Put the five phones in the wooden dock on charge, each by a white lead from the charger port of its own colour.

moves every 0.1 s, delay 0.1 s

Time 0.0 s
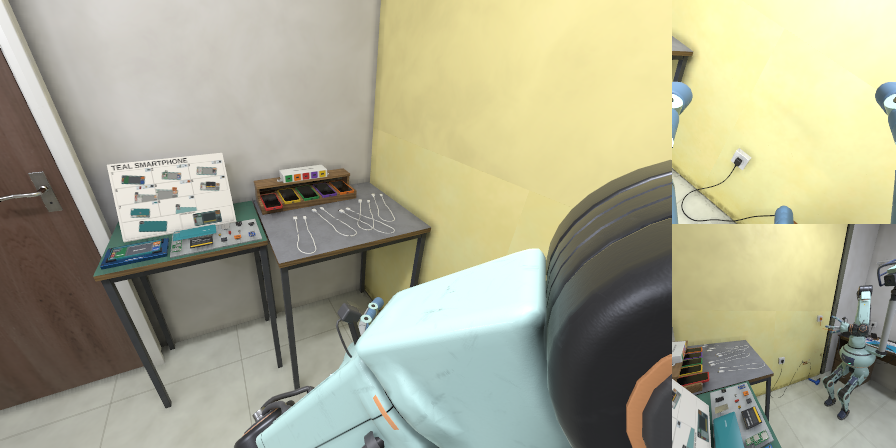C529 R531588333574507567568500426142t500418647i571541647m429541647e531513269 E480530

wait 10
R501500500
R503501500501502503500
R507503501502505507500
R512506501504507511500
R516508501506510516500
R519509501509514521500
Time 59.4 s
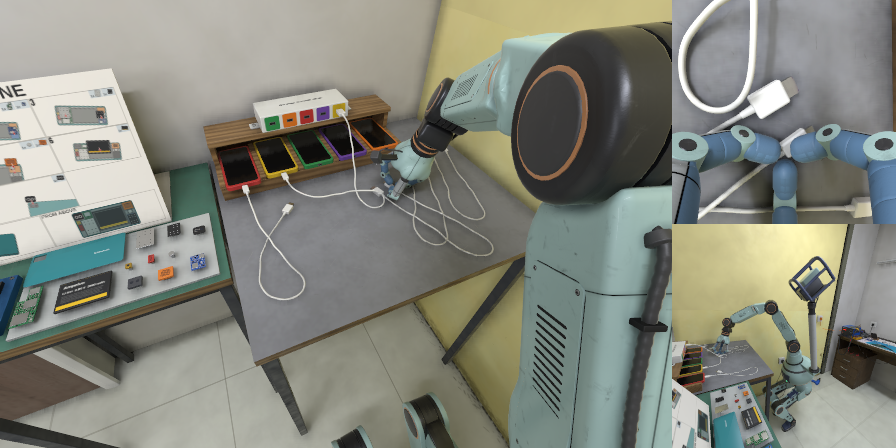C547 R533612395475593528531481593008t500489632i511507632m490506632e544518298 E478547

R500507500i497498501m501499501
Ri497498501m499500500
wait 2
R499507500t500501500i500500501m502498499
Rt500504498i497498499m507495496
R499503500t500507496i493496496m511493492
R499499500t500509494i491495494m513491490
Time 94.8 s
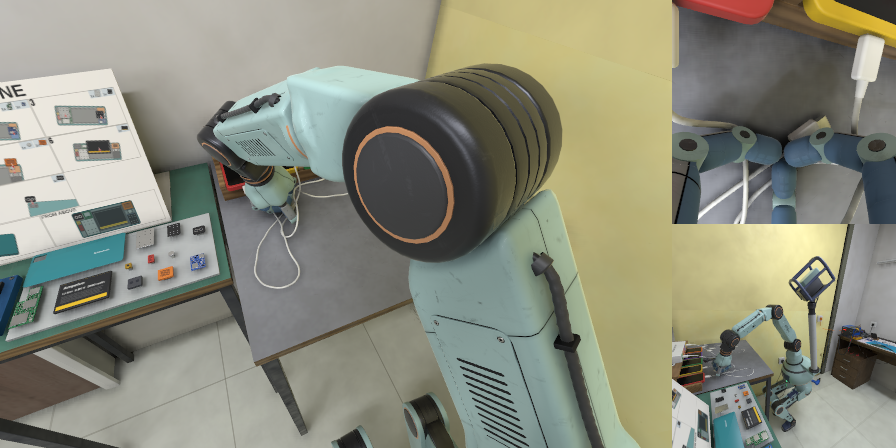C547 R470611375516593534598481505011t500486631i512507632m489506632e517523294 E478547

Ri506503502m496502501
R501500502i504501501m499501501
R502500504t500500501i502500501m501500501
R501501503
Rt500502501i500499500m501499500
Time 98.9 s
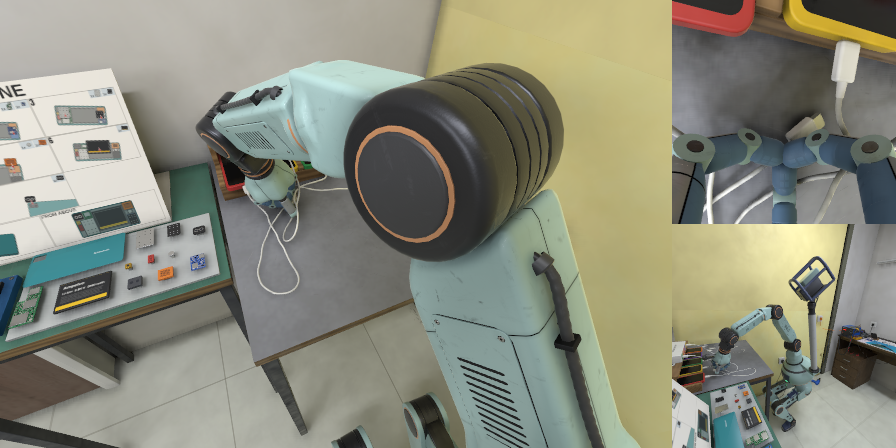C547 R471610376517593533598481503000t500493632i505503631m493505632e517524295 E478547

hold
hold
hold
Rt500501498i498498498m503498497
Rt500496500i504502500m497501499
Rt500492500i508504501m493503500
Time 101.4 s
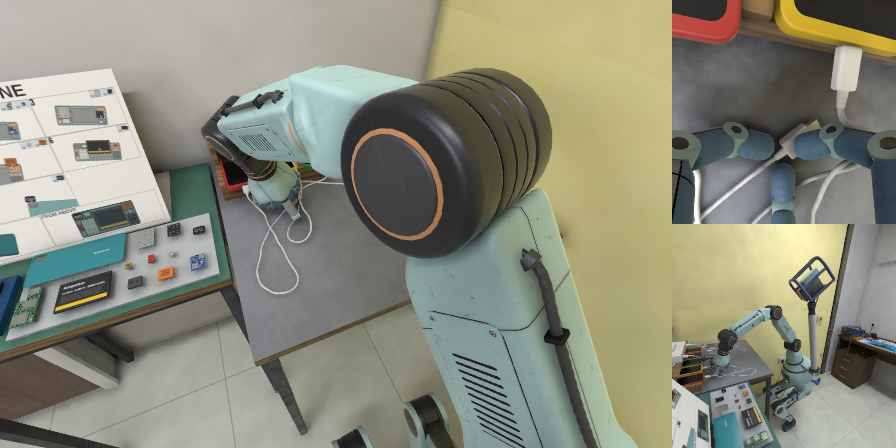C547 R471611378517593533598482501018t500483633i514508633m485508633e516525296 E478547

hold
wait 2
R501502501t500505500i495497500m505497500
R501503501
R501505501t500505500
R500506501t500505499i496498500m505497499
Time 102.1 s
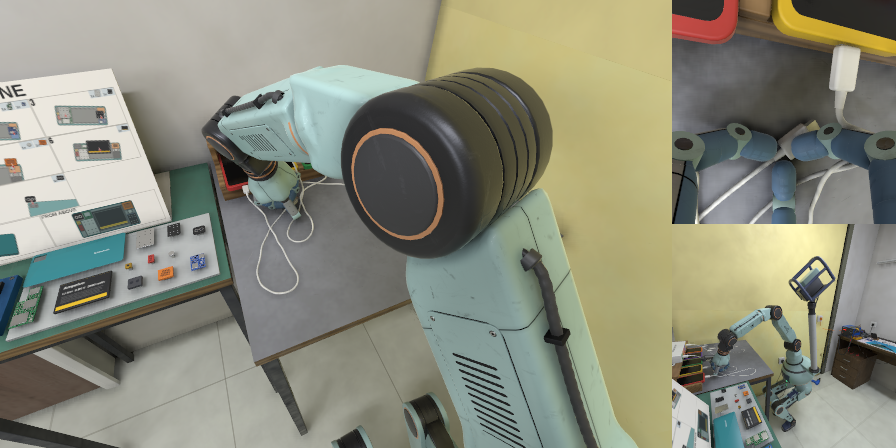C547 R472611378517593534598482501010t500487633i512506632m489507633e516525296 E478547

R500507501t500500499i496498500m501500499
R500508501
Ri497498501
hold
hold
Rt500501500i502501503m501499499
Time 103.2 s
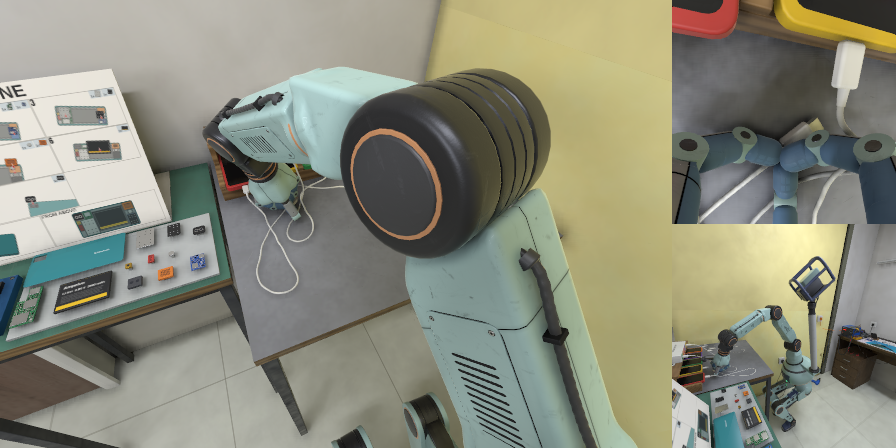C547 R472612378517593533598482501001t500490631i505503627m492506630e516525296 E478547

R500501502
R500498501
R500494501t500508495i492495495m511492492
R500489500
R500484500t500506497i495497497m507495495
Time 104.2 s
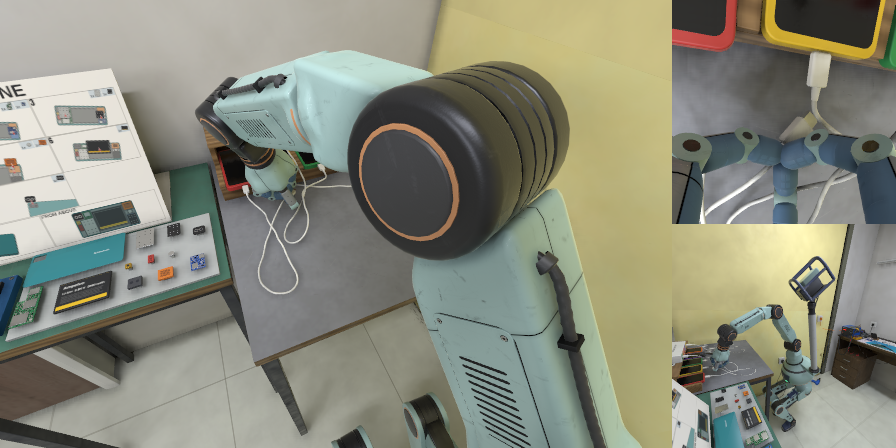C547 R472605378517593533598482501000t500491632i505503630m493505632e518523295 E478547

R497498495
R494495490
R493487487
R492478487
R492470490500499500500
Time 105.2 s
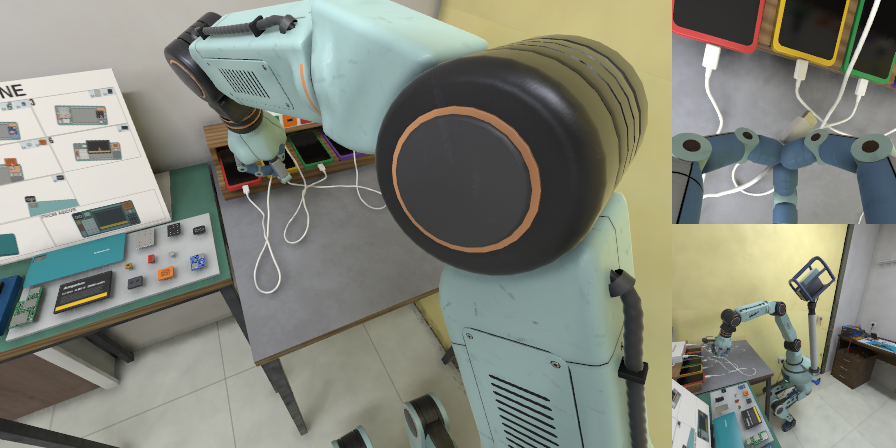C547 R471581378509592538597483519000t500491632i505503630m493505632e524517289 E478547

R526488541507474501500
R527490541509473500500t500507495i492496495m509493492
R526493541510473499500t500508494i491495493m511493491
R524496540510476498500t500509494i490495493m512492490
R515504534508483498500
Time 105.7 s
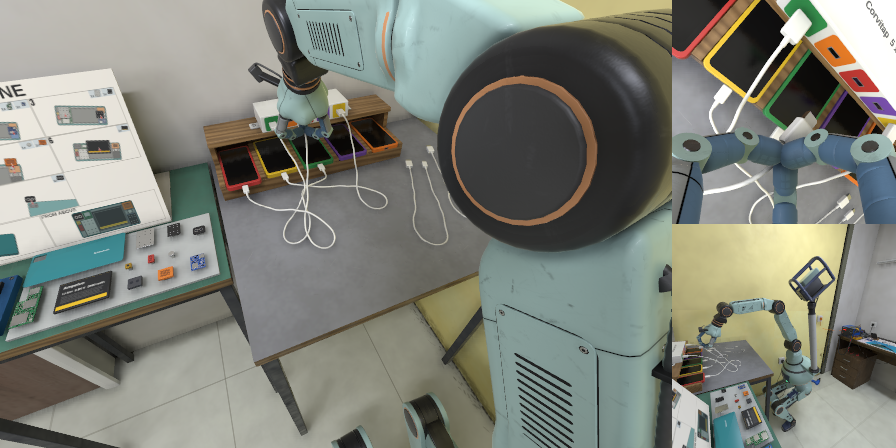C547 R484575401487586550576477560000t500491632i505502630m493505632e531517292 E478547

R505512527505490499500
R499515520503495500500t500508495i491495494m510493492
R496514513t500507496i493496495m509494493
R497508506
hold
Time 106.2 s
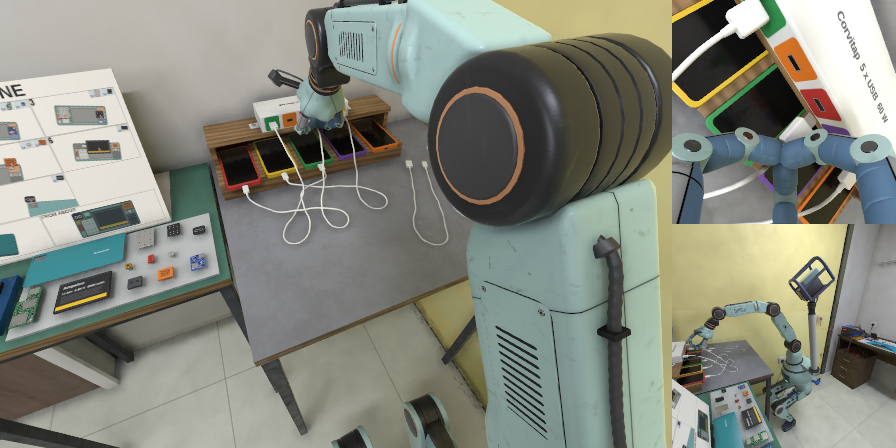C547 R486580413481583553567472568000t500491632i505502630m493505632e530521299 E478547

hold
R499500500
hold
R498500502501502499500
R497499503501504499500
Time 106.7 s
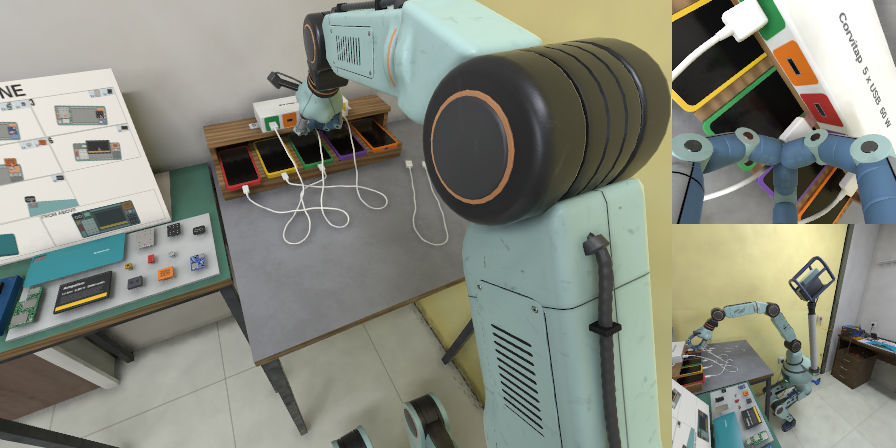C547 R486581413481582554568471568000t500491632i505503631m493505632e530521299 E478547

R497499504501504500500
R497500504
R498500504500501500500
R498500504
R498500505t500508495i492496494m510493492
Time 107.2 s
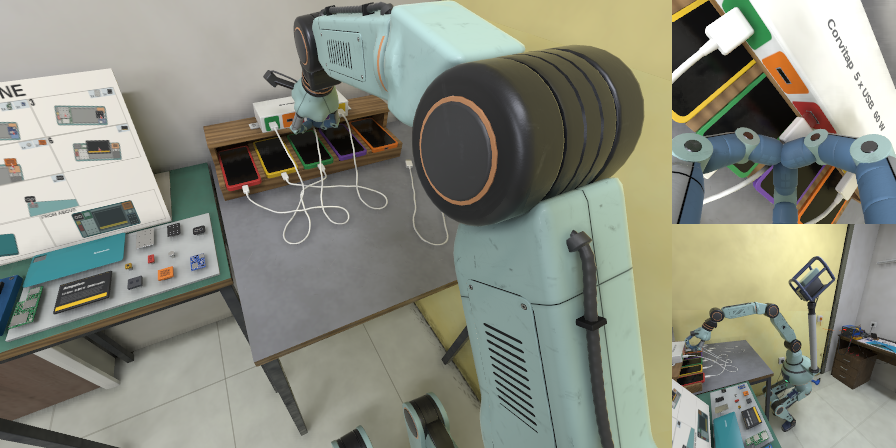C547 R484581415484582555571471564000t500491632i505503630m493505632e529523301 E478547

R498500506t500509494i491495493m511493491
Rt500510493i490494492m513492489
Ri489494492
R500500501
hold
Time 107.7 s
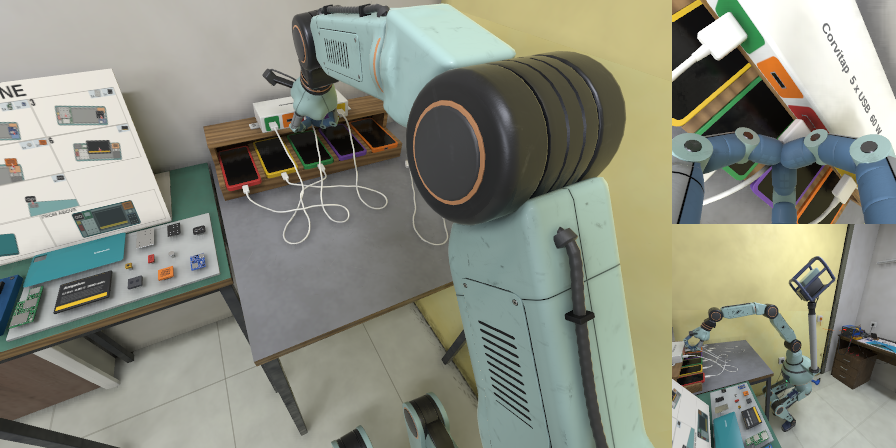C547 R484580416484582555571471564000t500491633i505503631m492505633e528524301 E478547

hold
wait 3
R498501504
R497501507501500500500
R496501510
R496501512502500501500
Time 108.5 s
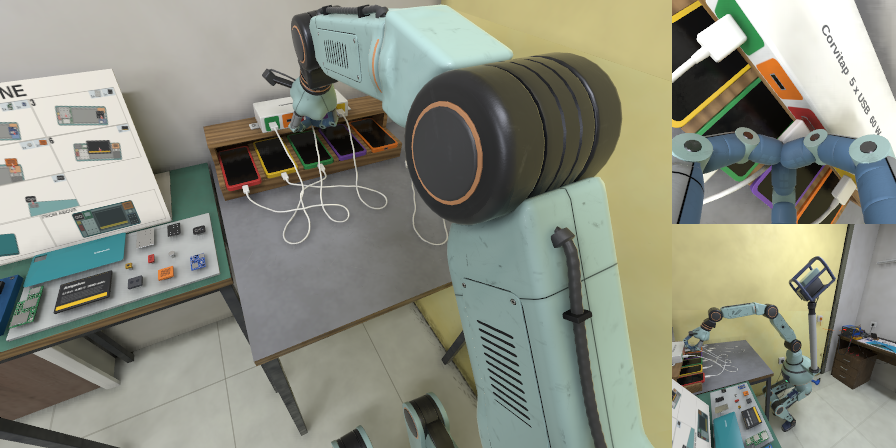C547 R483580417484582556571470564000t500491633i505502631m492504633e528525303 E478547

R496502512
R494501514
R494501514
R494501513
R497501506
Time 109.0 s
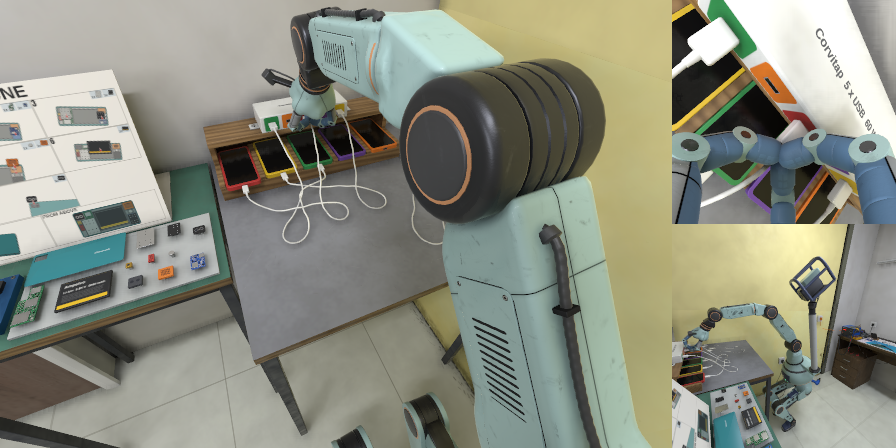C546 R483580418484581556571470564000t500490632i505501630m492504632e527525304 E478547

R500501499
R500502498500501500500
hold
Ri490495492m513493489
R501500500t500508495i493496495m510494492
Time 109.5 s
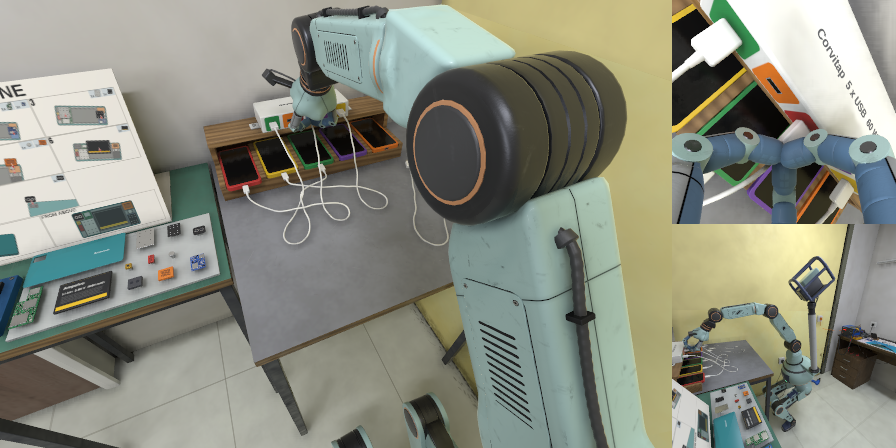C547 R483580417484581557571470564000t500491633i505503631m492505633e528524301 E478547

hold
Rt500504496i497498496m506496494
Rt500497499i504502500m499500498
Rt500493500i509505502m494503500
Rt500492500m493503500
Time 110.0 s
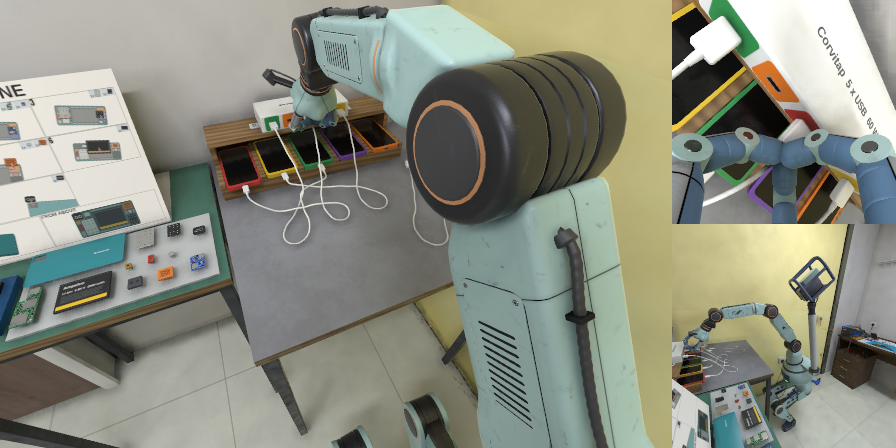C547 R484581417484581556571470564002t500490632i506503630m492505632e528524301 E478547

Rt500495501i507504502
Rt500498500
hold
hold
hold
R502491497
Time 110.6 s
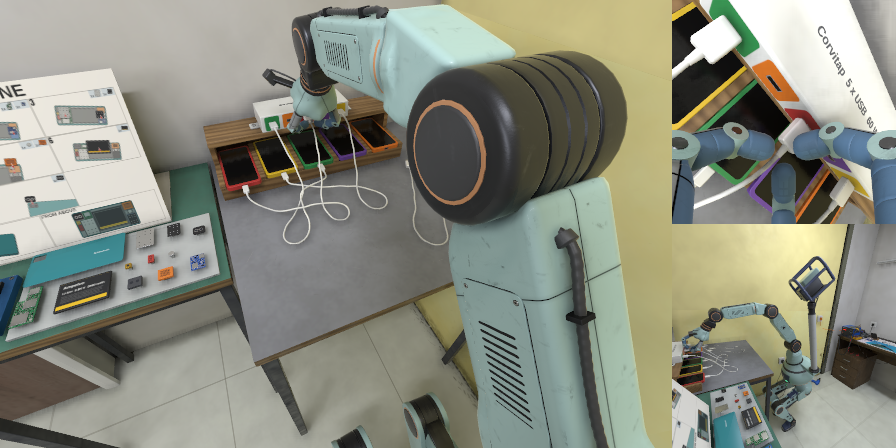C547 R484580417484581556571470563017t500484632i514508633m486508632e528524301 E478547

R507483494
R523484493498502500500
R541490494495505500500
R551496496494506500500
R555499497494506500500
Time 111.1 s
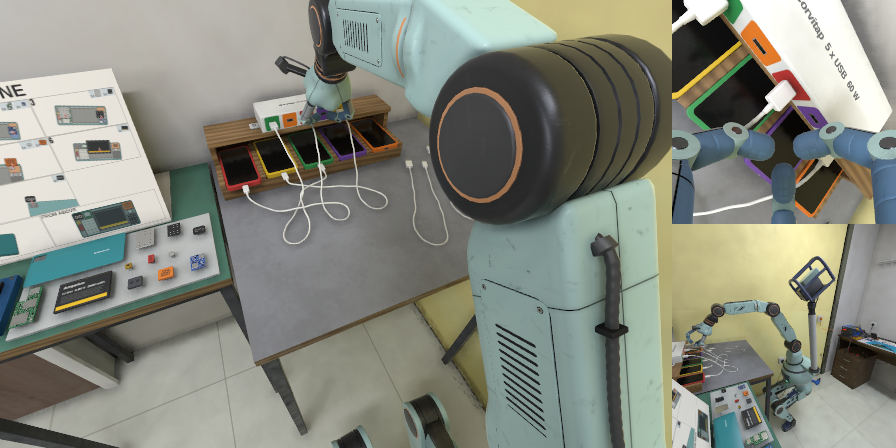C547 R497574414486583554574473561017t500484632i515508633m485508632e534519297 E478547

R556502497494507499500
R558503497494507499500
R558507497494507499500
R555512497494507499500
R552520497495507498500
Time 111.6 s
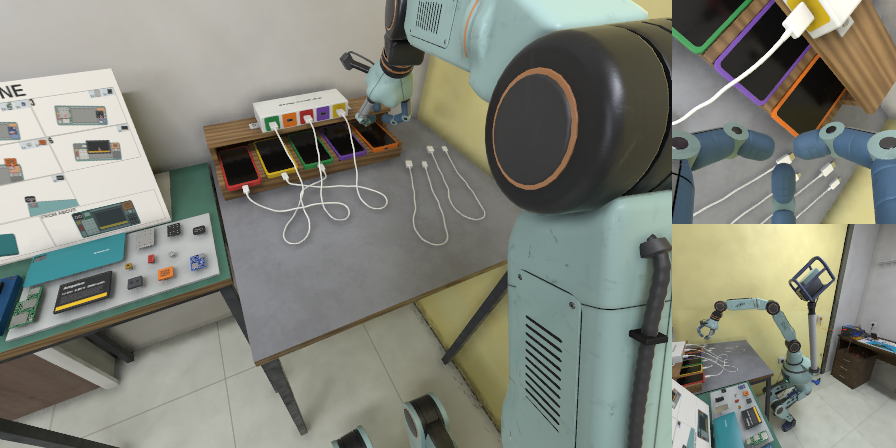C547 R528577412493589545581479554017t500484632i515508633m485508632e541518297 E478547

R549527497496506498500
R544534498496506499500
R538537498496505499500
R528532498497504499500
R519523499498503499500
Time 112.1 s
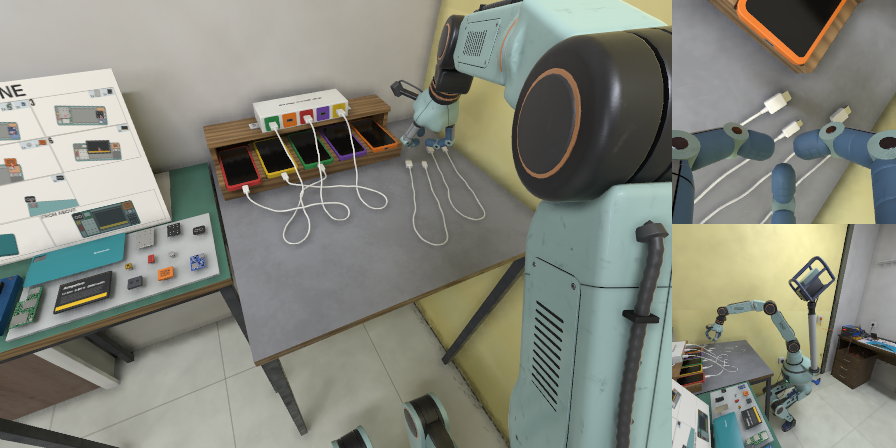C547 R552594410499592538586481547017t500484632i515508633m485508632e547520301 E478547

R510512499
hold
hold
hold
R501508505
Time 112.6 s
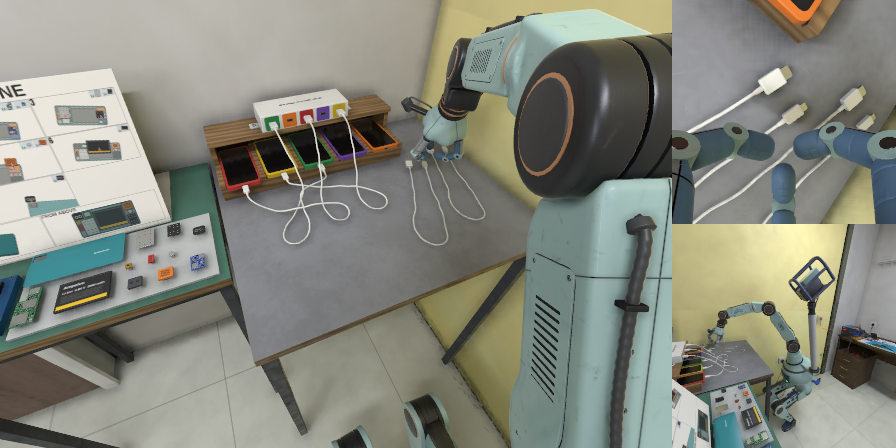C547 R556598410500593537587481546017t500484632i515508633m485508632e547521302 E478547

R501517510
R502523512
R502524511
R501521507
R500515503
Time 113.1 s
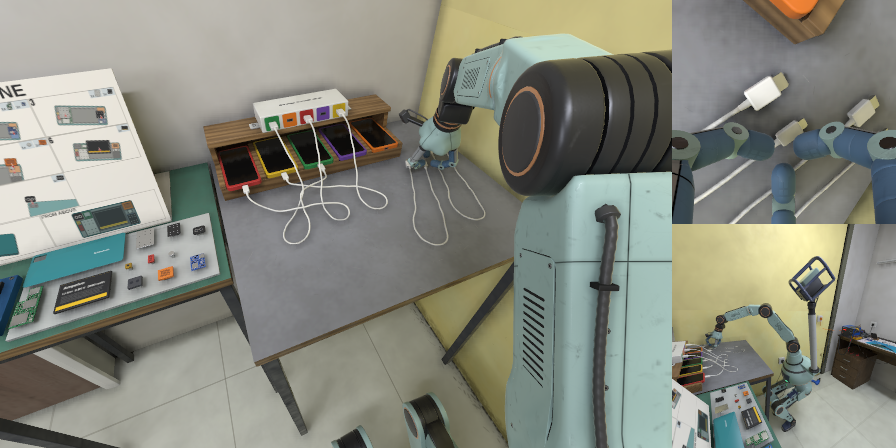C547 R557609415500593537587481546017t500484632i515508633m485508632e548526308 E478547

R500507500
hold
hold
R500502500t500505500i495498500m504498500
R499504500
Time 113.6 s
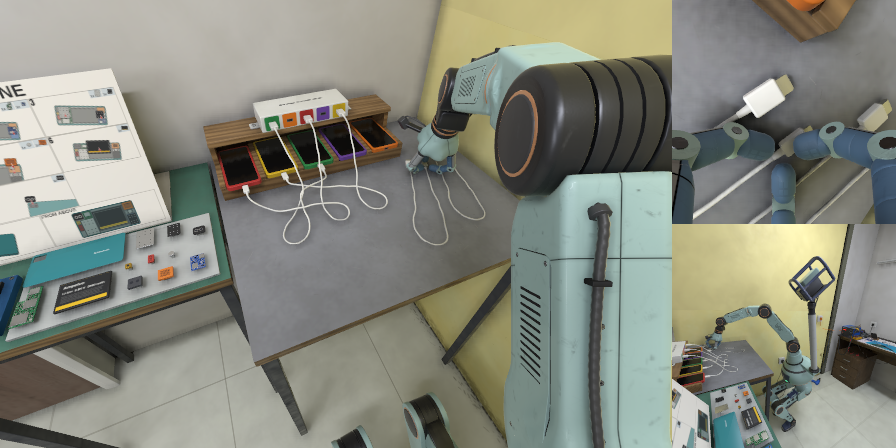C547 R557611415500593538587481546016t500484632i514508633m486508632e548526309 E478547

R499505500t500505500i495498500m504498500
R500506500t500504500i495497499m504497500
R500507500t500504500i496497500m504497500
Rt500504500
R500508500t500499500i497498501m499500500
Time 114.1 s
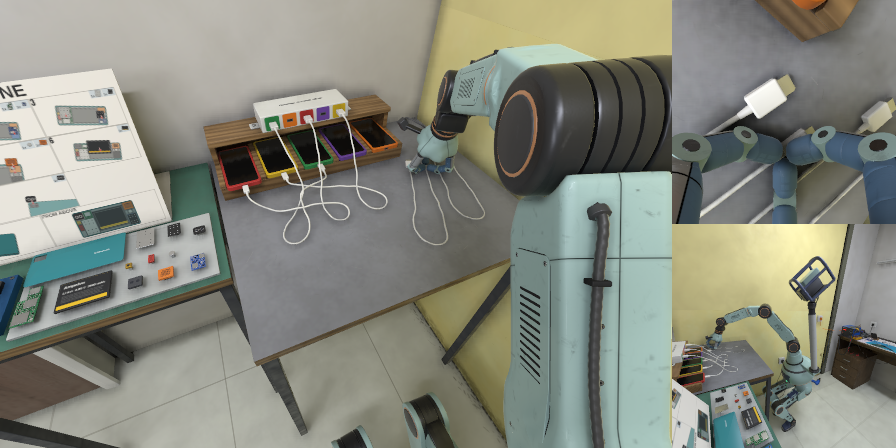C547 R557612416501592538587481546005t500490633i508505631m490507633e548526309 E478547

Ri497498501
hold
Rt500501499i501501501m501499499
Rt500504498i498499499m505497497
Rt500507496i494497496m509494494
R500506501t500510494i490494493m512491490
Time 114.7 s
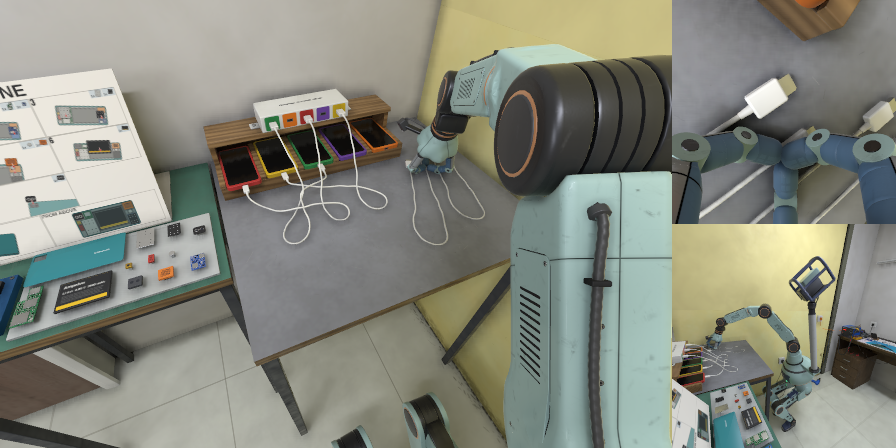C547 R557612415501593538587481546002t500491631i506503629m491507632e548526309 E478547

R500502501
R500498501m511491491
R499494501500499500500
R500490501t500508495i492495494m509492492
R500485500t500506496i494496496m508494494
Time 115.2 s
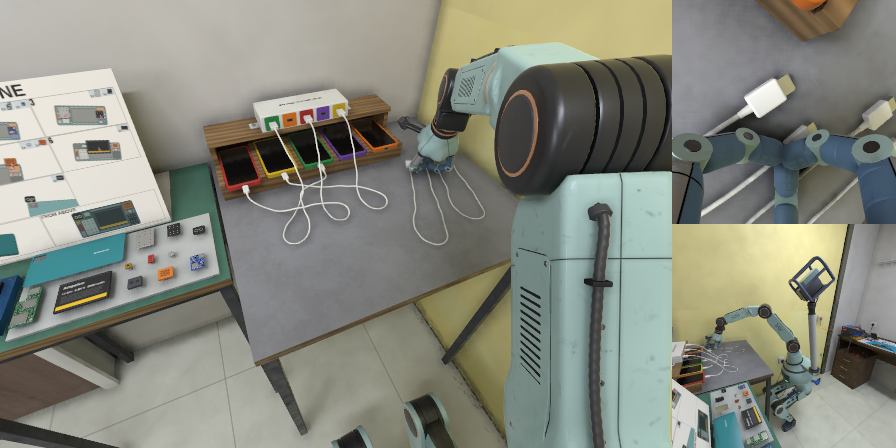C547 R557610415500593537586481546000t500492632i505503630m493506631e548526309 E478547

R500483500
R500489500t500507496
hold
hold
Ri493496495
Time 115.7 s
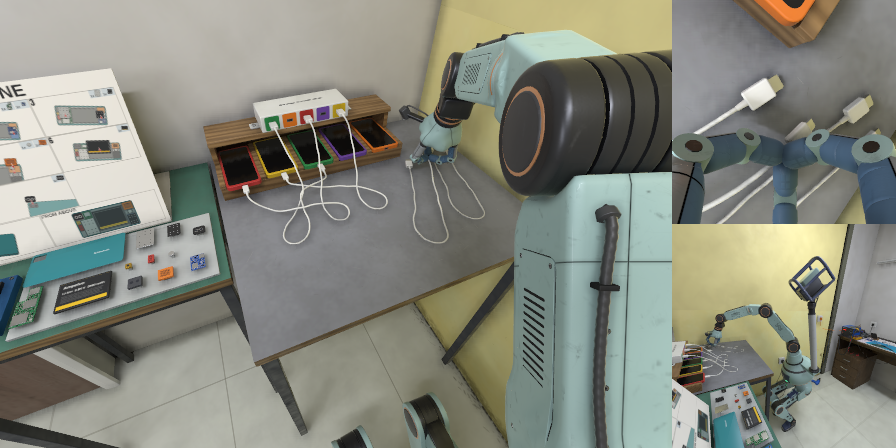C547 R557605415500593537586481547000t500492632i505504631m493506632e548525308 E478547

R499498499
R494490497501499500500i493495495
R487482494502496501500
R474477488504492502500
R461477482506488503500
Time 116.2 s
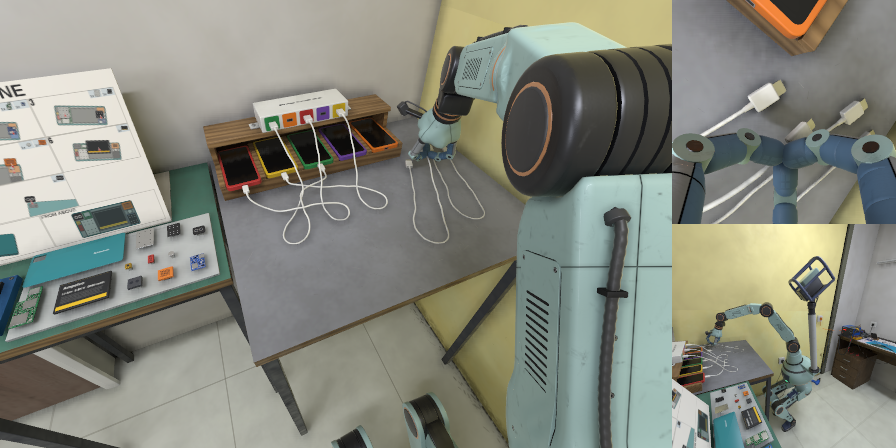C547 R553599413498592540585481550000t500492632i505504631m493505632e546521302 E478547

R453485478507486503500
R448494477508485503500t500508495i492495494m509494493
R447500477509485502500t500509494i491494493m510493492
R450504479509486502500t500510493i490493491m512492490
R461510490507489502500i489493491
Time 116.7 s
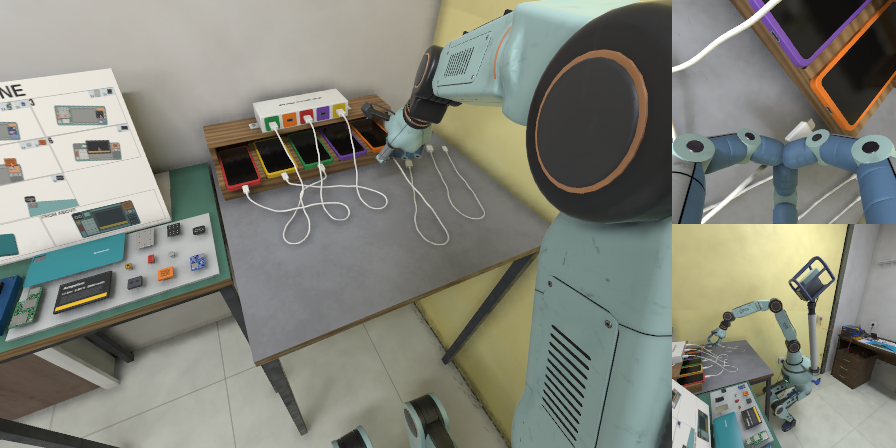C547 R525594402482584551570475567000t500492632i505504631m493506632e541512287 E478547

R473516501505493501500
R484518508t500509494i491494493m511493492
R491515511t500507495i493495494m509494493
R496509508i492495494
hold
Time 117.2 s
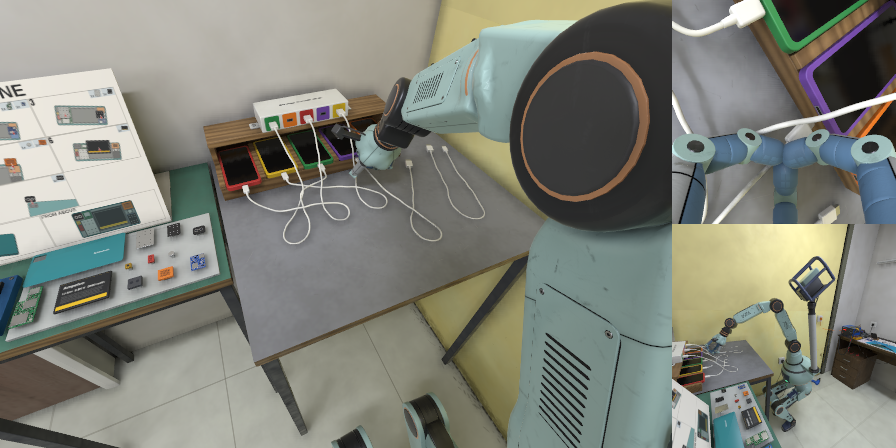C547 R514602403477581554564471571000t500492633i505504631m493506632e539515291 E478547

hold
hold
hold
R500501501500500501500
R500501503501500501500
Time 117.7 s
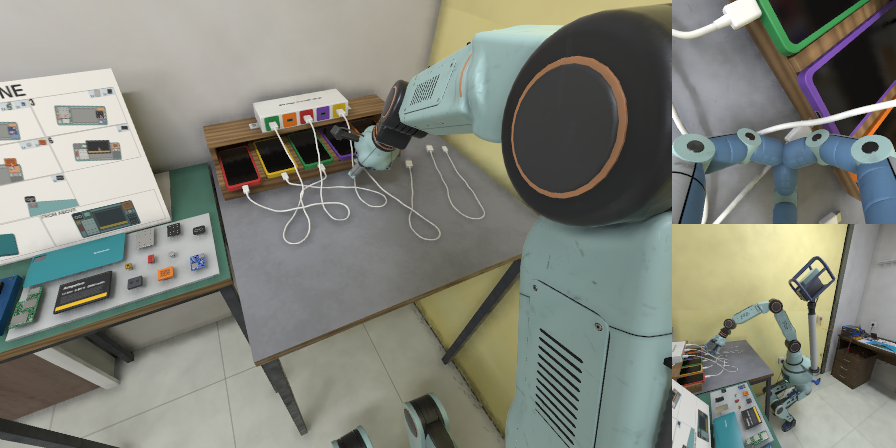C547 R514602404476581554565472571000t500492633i505504631m493506632e539515291 E478547

R500500504501500501500
R499500504
R498500504
R498500504
R498499504
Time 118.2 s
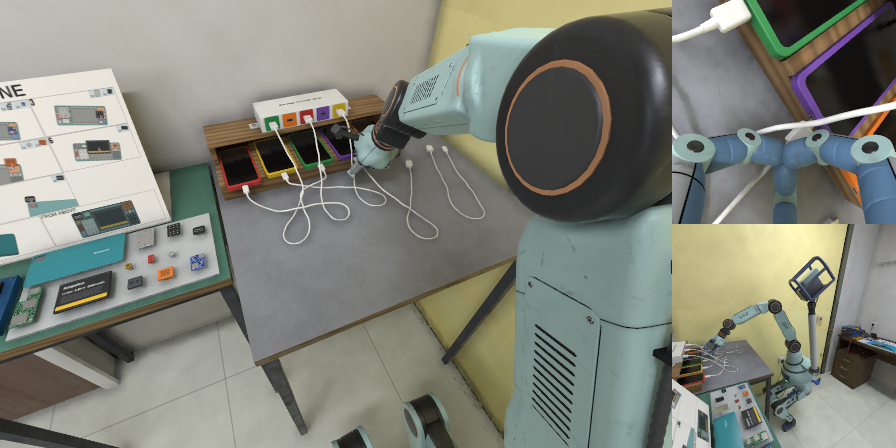C547 R513602406475580555565472571000t500492633i505504631m493505632e539516293 E478547

R498500505
R498500505t500509494i491494493m510493492
Rt500510493i490494491m512492490
Rt500511492i489493490m513492489
hold
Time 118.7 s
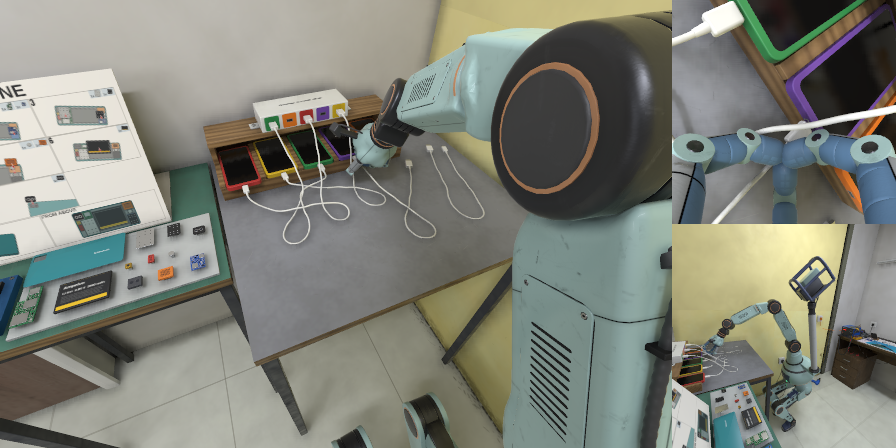C547 R513602407476580554565472571000t500492633i505503631m493505632e539516294 E478547

hold
R498501505
R497500507
R496500508
R496500510
R496500510
